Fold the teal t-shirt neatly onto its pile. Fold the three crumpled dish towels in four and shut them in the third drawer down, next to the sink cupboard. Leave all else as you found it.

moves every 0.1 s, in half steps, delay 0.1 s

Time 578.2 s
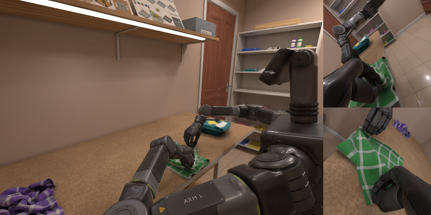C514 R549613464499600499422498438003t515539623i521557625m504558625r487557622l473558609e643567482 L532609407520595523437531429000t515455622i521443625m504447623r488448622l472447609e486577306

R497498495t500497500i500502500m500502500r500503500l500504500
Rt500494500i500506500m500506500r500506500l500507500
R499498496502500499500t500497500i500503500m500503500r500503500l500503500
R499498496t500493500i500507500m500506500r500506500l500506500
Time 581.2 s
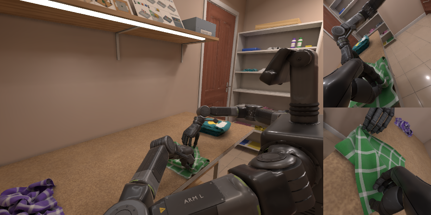C514 R547615463501600501422501438021t515529624i521565625m504567625r487566622l473568609e641567482 L532609407520595523437531429000t515455622i521443625m504447623r488448622l472447609e486577306

Rt501510497i500495499m500497499r500494500l500494500
Rt501515496i500492498m500495499r500495500l500495500
Rt501513496
Rt501509497i500494498m500497499
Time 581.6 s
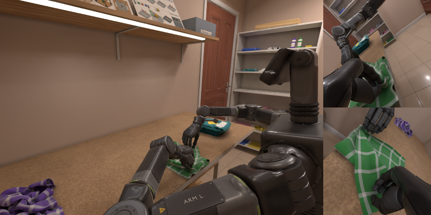C514 R547615463501600501422501438009t516538622i521561625m504563625r487560622l473562609e641567482 L531609407520595523437531428000t515455622i521443625m504447623r488448622l472447609e486577306

R506502502t500502500i500497499m500498500r500498500l500498500
Rt498490504i500502501m500498501r500501500l500501500
Rt499492503i500502501m500501501r500498500l500498500
R504502501t499492503i500503501m500500501r500501500l500501500
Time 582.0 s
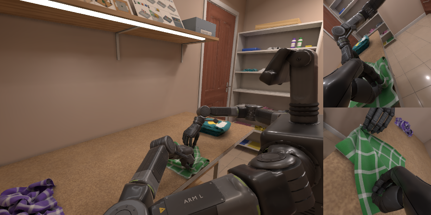C514 R547615463501600501422501438004t515540622i521558624m504560624r487559622l473561609e641567482 L532609407520595523437531429000t515455622i521443625m504447623r488448622l472447609e486577306

Rt500499501i500502501r500497500l500498500
Rt501507499i500498500m500499500r500498500l500498500
Rt501514495i500494498m500496499
R504504501t501514495i500493498r500498500l500498500
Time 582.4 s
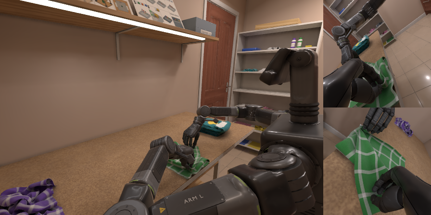C514 R547615463501600501422501438003t516541623i521558625m504560625r487556622l473559609e641567482 L532609407520595523437531429000t515455622i521443625m504447623r488448622l472447609e486577306

Rm500496499l500498500
hold
R506502502t500494503i500499501m500498501r500495500l500495500
Rt500494504m500498502r500494500l500495500
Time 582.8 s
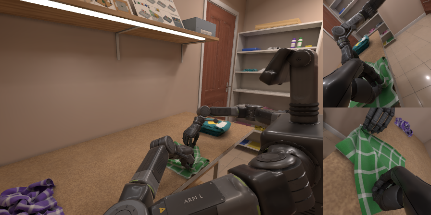C514 R547615463501600501422501438000t515547621i521556624m504556624r487555622l473556609e641567482 L531609407520595523437531428000t515455622i521443625m504447623r488448622l472447609e486577306

Rt500496503i500497501m500498501r500494500l500495500
R504504501t500501501i500495500m500496500r500496500l500496500
Rt500505500i500494500m500495500
Ri500494499m500495500
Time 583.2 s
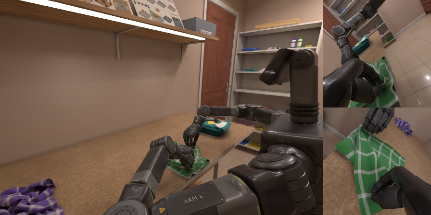C514 R547615463501600501422501438000t515542625i521555626m504552625r487548622l472550609e641567482 L531609407520595523437531429000t515455622i521443625m504447623r488448622l472447609e486577306

Rt500505500i500498499m500495500
Rt501508498i499493498m500498499
Rt501516495i499487496m500495498
Rt502520492i499485494m501494497
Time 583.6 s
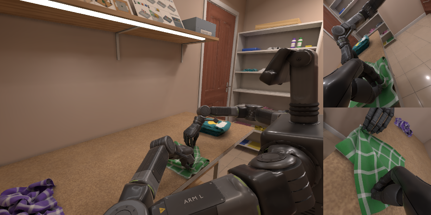C514 R547615463501600501422501438000t515545625i521553626m504549626r487547622l472549609e641567482 L531609407520595523437531428000t515455622i521443625m504447623r488448622l472447609e486577306

R502498501500500500500
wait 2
R502498499
hold
Ri496487495m500494497
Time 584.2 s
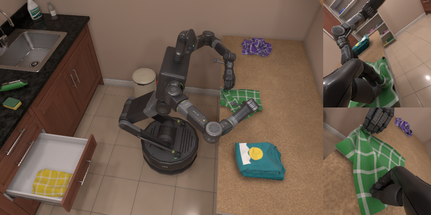C549 R624825510500600499527501596000t515547624i524551626m504549626r487547622l472549609e559777440 L604819565497595469509531595000t515455622i521443625m504447623r488448622l472447609e582787673

hold
hold
Rt502518493i497486494m501494497
hold
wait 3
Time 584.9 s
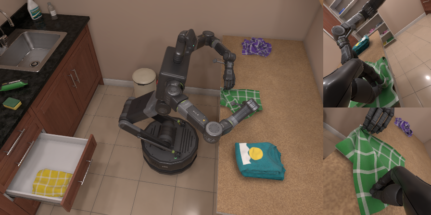C549 R624825510500600499527501596000t515547625i524551626m505549626r487547622l472549609e559777440 L604819565497595470509531595000t515455622i521443625m504447623r488448622l472447609e581787673

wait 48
R497492500502502499500i496487495
R497486500502506499500t501512495i496490496m500496498r500501500l500501500
R497482500502508499500t500499499i497498499m499504500r500507500l499506500
R497482500503508500500t500498500m500501500r500503500l500503500
R496488498501516502500t501494499i499504499m500507500r500507500l500506500
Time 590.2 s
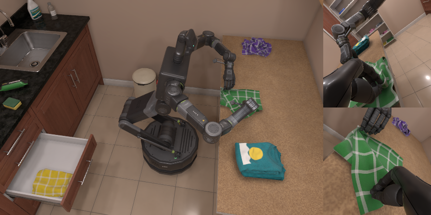C549 R624824510500600499530500595000t514545625i523551626m504549626r487548622l472550609e558777439 L604819565497595470509531595000t515455622i521443625m504447623r488448622l472447609e581787673

R495494497500524500500t501499500i500502500m500502500r500501500l500501500
R492498496502528499500t501494500i499504499m500506500r500506500l500506500
R492498496502528499500t501498500m500502500r500502500l500503500
R492498496500528500500t501493500i499508500m500507500r500507500l501506500
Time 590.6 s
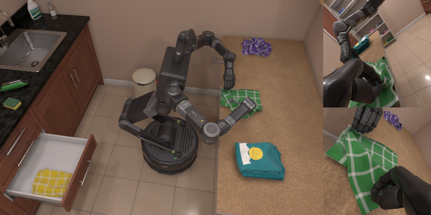C549 R623822509500600501545499589000t514540625i522553625m504554626r487554622l472556609e555775437 L604819565497595469509531595000t515455622i521443625m504447623r488448622l472447609e581787673

R495498497500530500500t500498500i500503501m500501500r500501500l500502500
R495496497500530500500t500494500i500507501m500506500r500506500l500506500
R493496495502528499500t500498500i500502500m500502500r500502500l500502500e488486491
R492498496502528499500t500493500i500507500m500507500r500507500l500507500
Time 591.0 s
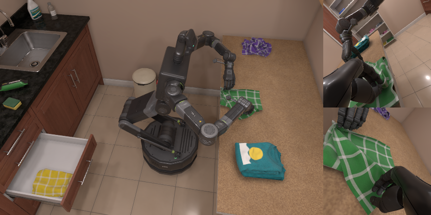C549 R622822508500600501564499577009t515535625i521559626m504559626r487559622l473561609e552774435 L604819565497595470509531595000t515455622i521443625m504447623r488448622l472447609e581787673

R493498498499530498500t500499500i500501500m500501500r500501500l500501500
R493498498500530500500t500494500i500506500m500505500r500506500l500506500
R495496497500528500500t500498500i500501500m500501500r500501500l500501500
R493498495500528500500t500493500i500506500m500506500r500506500l500506500
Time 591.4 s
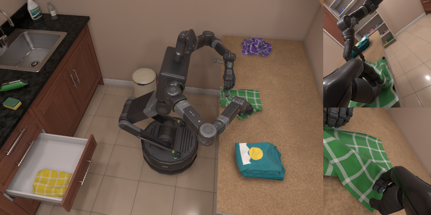C549 R621821508501600501579498561019t515530625i521564626m504564626r487565622l473566609e550772433 L604819565497595469509531595000t515455622i521443625m504447623r488448622l472447609e582787673

R493498498500526500500t500490500i500510500m500510500r500510500l500510500
R494504499500518500500
R497510500
R497514500
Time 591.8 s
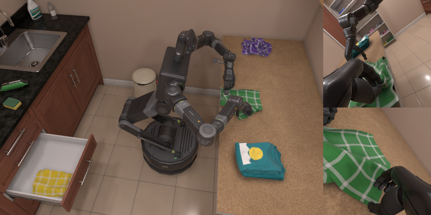C549 R620822507502600501589498546039t515520625i521574626m504574626r487575622l473577610e549772433 L604819565497595470509531595000t515455622i521443625m504447623r488448622l472447609e582787673

R497514500
R498514501
R500512500
hold
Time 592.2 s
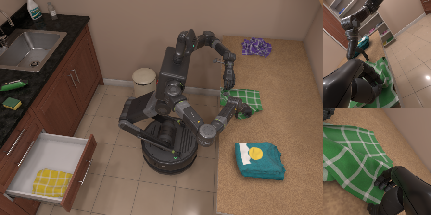C549 R620825507501600501589498545042t515518625i521576626m504575625r487576622l473578609e549774433 L604819565497595470509531595000t515455622i521443625m504447623r488448622l472447609e582787673

Rm500501500
hold
R497506500
Rt501501500
hold
Ri500499500r500497500l500498500
Rt501506499i500497499m500499500r500493500l500494500
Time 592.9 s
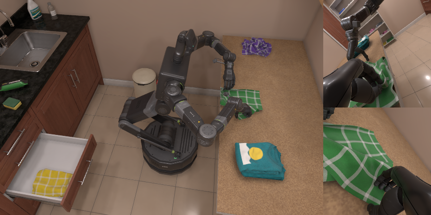C549 R620825507501600501589498545043t515518624i521576626m504575625r487576622l473578609e549774433 L604819565497595470509531595000t515455622i521443625m504447623r488448622l472447609e582788673

Rt501512498i500494499m500497499
Rt502518497i500491499m500496499
Rt501513498i500495499l500498500
Rt501513497i500494499m500495500r500498500l500497500
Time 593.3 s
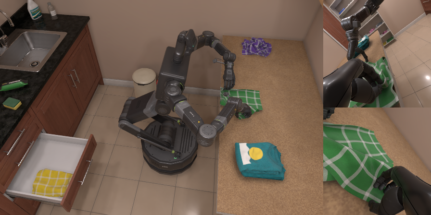C549 R620825507502600501589498546026t516529623i521569625m504572624r487569622l473572609e549774433 L604819565497595470509531595000t515455622i521443625m504447623r488448622l472447609e582788673

Rt500506499i500495499r500496500l500496500
Rt500501500i500497500l500496500
Rt500497502r500497500l500496500
Rt499496502m500498501r500497500
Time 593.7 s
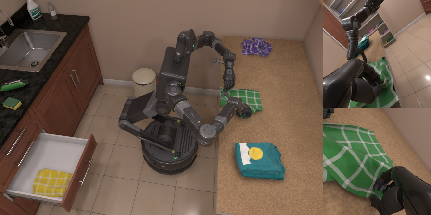C549 R620826507502600501589498546016t516536621i521564624m504569624r487566622l473568610e549774433 L604819565497595469509531595000t515455622i521443625m504447623r488448622l472447609e582787673

Rt500496502l500498500
R496504498t500499500i500499500m500497500r500498500l500498500
Rt500505499i500496500m500496500r500498500
Rt500507498i500495500m500495500l500498500
Rt501510497i500495499m500495499
Rt501508497i500495498m500495499r500498500l500498500
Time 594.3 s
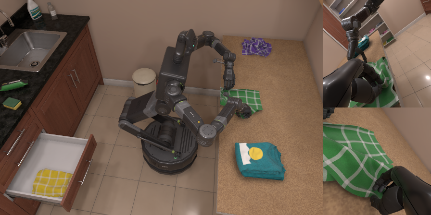C549 R620825507502600501589498546011t516537622i521561624m504566624r487562622l473564610e549774433 L604819565497595469509531595000t515455622i521443625m504447623r488448622l472447609e582787673

Ri500496499r500497500l500498500
Rt500503499m500497500
Rl500499500
Rt500504499i500496499m500498500l500498500
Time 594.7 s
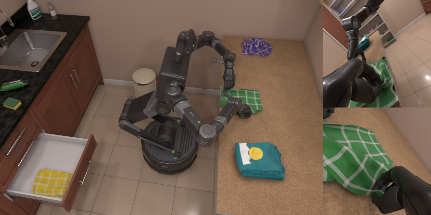C549 R620826507502600501589498546001t517543620i521558624m504561624r487559622l473560610e549774433 L604819565497595469509531595000t515455622i521443625m504447623r488448622l472447609e582787673

Rm500497500r500499500
hold
Rt500505499i500496499r500498500l500499500
Ri500495499
Rm500497500l500499500
Rt500506498m500496499r500499500l500499500
Ri499494498l500498500
Rr500499500
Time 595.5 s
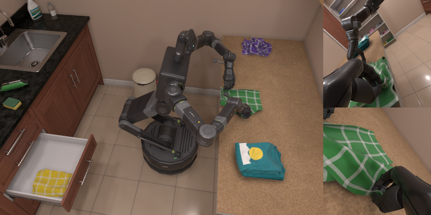C549 R620825507502600501589498546001t517543621i521557624m504560624r487556622l473558610e549774433 L604819565497595469509531595000t515455622i521443625m504447623r488448622l472447609e582787673

hold
hold
R501488502498498501500
R504472505500496503500
R506462508t500507497m500497499r500499500
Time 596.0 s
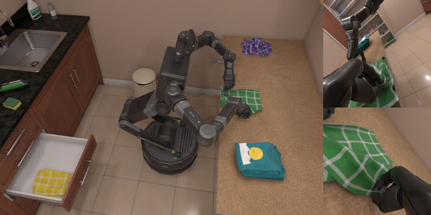C549 R620825507502600501589498546000t516543621i520557624m504559624r487556622l473557609e550774433 L604819565497595470509531595000t515455622i521443625m504447623r488448622l472447609e582787673

R506460511498496501500
R510458515498492501500e517474512
R512458518498490501500
R515458522498488501500
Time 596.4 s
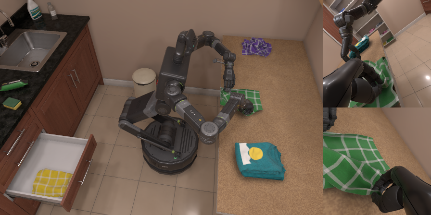C549 R622817510500600500587500550000t516543621i520557624m504558624r487555622l473557609e553770435 L604819565497595470509531595000t515455622i521443625m504447623r488448622l472447609e582787673

R517458528500488503500i500493498
R522458531498486504500
R524460534497484502500
R525464539498482501500l500499500
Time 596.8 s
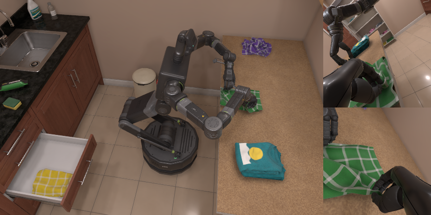C549 R627808515498600499582502558000t516543621i521557624m504558624r487555622l473557609e559765440 L604819565497595470509531595000t515455622i521443625m504447623r488448622l472447609e581787673

R526470543497482502500
R528478545495480504500
R530480548495478504500
R530482548497478502500
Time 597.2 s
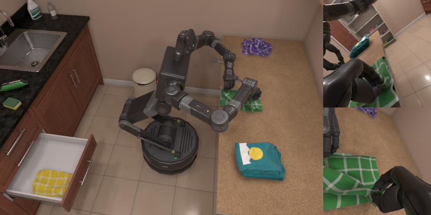C549 R633802524496600496573506568000t516543621i521557624m504558624r487555622l473556609e568763449 L604819565497595470509531595000t515455622i521443625m504447623r488448622l472447609e581787673

R530486548497478502500e542488559
R529494546495478504500
R528500545494478502500
R526510543496478501500
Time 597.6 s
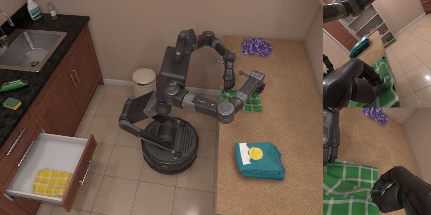C549 R640799534494599492560510580000t516543621i521557624m504558624r487555622l473556609e577761462 L604819565497595470509531595000t515455622i521443625m504447623r488448622l472447609e581787673

R527518540496480501500
R524524537495480504500
R521526537495482504500
R520526532496484501500
